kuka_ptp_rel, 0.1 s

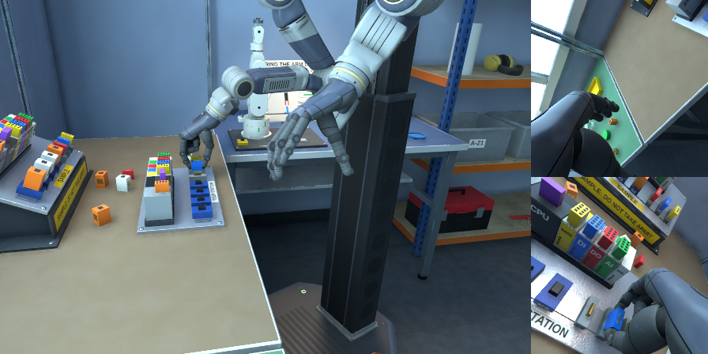R joints 22 -32 -24 120 -28 -56 26, 328 -194 848, 0 0 -100, 92 -39 0, 12, tips 15 27 124, 15 64 125, 6 44 63, -10 43 56, -22 42 51. L joints -81 30 116 141 0 -93 -77, 341 280 1003, 15 36 -92, -92 38 0, 96, tips 15 12 123, 21 -106 124, 4 -106 125, -13 -107 122, -28 -104 102. Torso joints 658. Base. Camera 727 716 1244, -52 -75 -40, -83 56 3

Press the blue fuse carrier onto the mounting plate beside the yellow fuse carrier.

R: GRIP(14.2)
R: SET_thumb({thumb_x -0.2, thumb_y -1.7, thumb_z 0.1})
R: SET_index({index_x 0.0, index_y 1.1, index_z 0.1})
L: PTP_REL {A1 -0.05, A2 0.04, A3 0.05, A4 -0.01, A5 -0.02, A6 0.05, A7 -0.03}
